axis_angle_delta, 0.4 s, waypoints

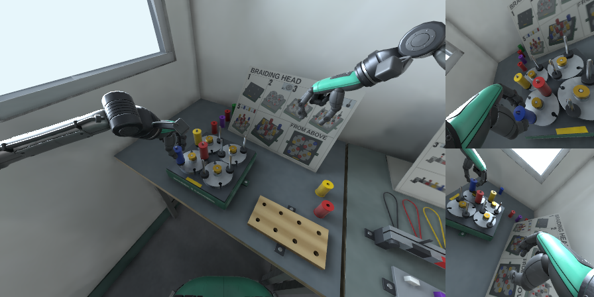R 537 -259 220, -1 0 -100, 70 71 -1, 37, tips 15 21 124, 24 73 125, 6 73 125, -10 40 66, -21 39 59. L 487 153 124, -1 0 -100, -98 20 1, 23, tips 15 -27 124, 24 -64 125, 7 -66 125, -10 -43 56, -22 -42 51. Base. Head 1 36. Camera 156 2 468, 71 1 -71, 2 -100 0

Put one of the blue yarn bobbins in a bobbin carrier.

right position: 0.0 0.0 0.0; rotation: 0.51 -0.44 -0.74 0.3; gripper: 3.7; thumb: 0.0 0.0 0.0; middle: 0.0 0.0 0.0; ring: 0.0 0.0 0.0; little: 0.0 0.0 0.0
left position: 0.0 0.0 0.0; rotation: 0.35 -0.59 0.73 0.4; gripper: 2.5; thumb: 0.0 0.2 0.0; index: 0.0 -0.1 0.0; middle: 0.0 -0.2 0.0; ring: 0.0 0.0 0.0; little: 0.0 0.0 0.0
base: 0.0 0.0 0.0
head: 0.2 0.0
